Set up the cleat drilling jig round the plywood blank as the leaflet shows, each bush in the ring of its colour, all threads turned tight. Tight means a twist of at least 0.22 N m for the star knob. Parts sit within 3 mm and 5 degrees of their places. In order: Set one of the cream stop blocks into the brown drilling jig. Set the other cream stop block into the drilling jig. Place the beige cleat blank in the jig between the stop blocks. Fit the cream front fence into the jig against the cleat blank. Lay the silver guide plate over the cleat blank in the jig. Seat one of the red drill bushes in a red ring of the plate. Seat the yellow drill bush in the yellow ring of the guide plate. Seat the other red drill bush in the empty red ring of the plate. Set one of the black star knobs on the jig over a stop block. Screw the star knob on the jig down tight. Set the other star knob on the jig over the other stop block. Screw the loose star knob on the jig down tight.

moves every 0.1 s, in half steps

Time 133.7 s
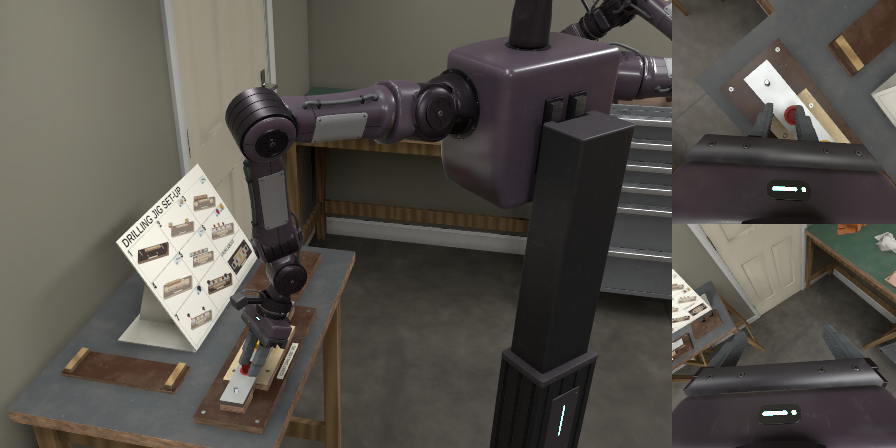C529 R631618683442566549569507572110e705604591 L453728517463591480448498585031e468595502

L505480519499496492500
L505468554501492492500
L509470580505488491500
L511482593505488493500
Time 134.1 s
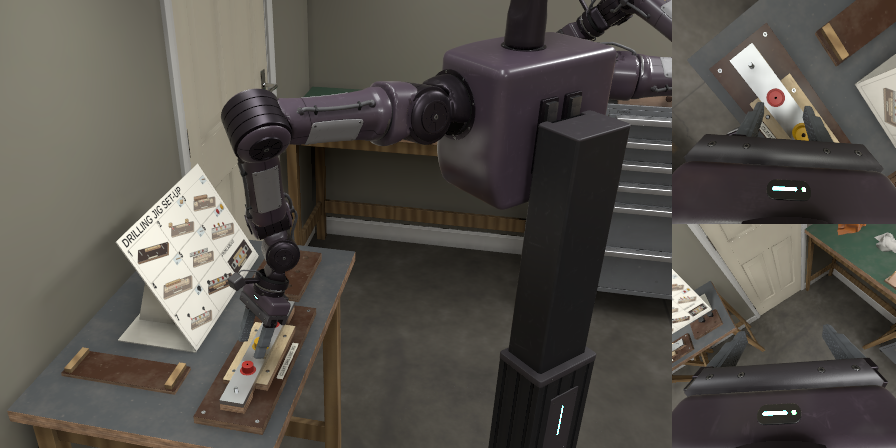C529 R630617683442566549569507572110e705604591 L453724528469593479443499582056e468594501

L510494600505488493500
L508502600505486491500
L506504598505486491500
L506502600505486493500
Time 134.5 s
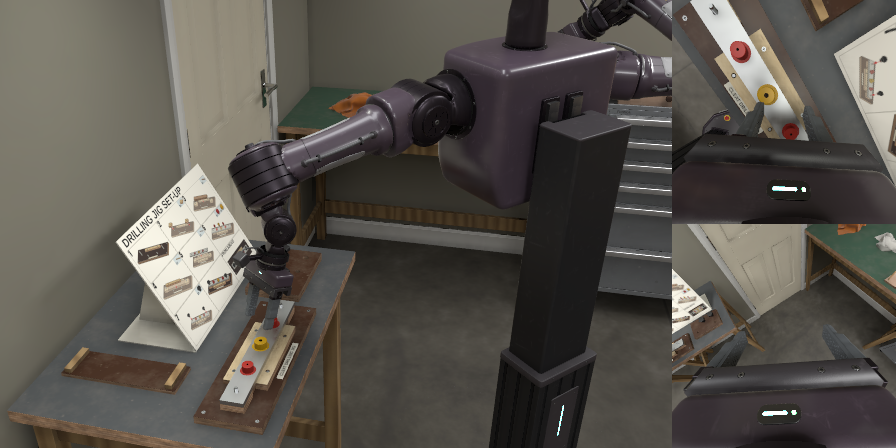C529 R630617683442566548569507572110e705604591 L456723553478596481434500575056e469616502

L506502600507486495500
L509502602507488493500e499574565
L510502600507488493500e491548581
L509500602507488495500e488528585
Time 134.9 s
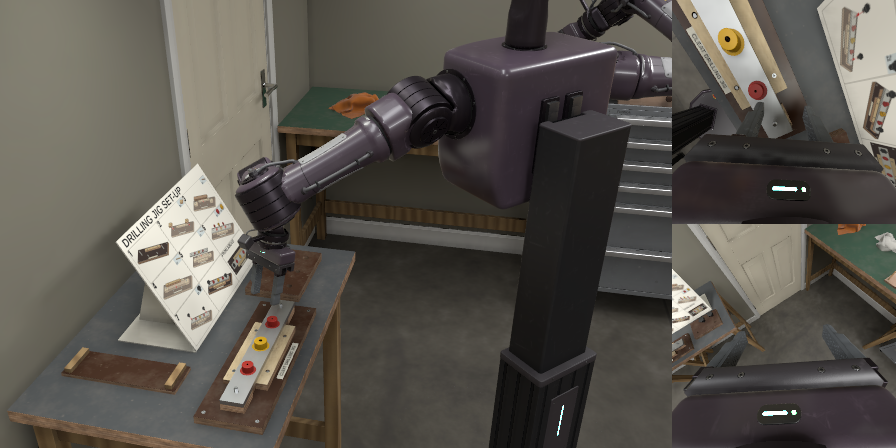C529 R630617683442566548569507572110e705604591 L457724576485597484427500568056e469633515

L508500600507486495500e486516589
L506500600507486495500e488510589
L506500600507488495500e494506588
L507500602509488494500e498498589
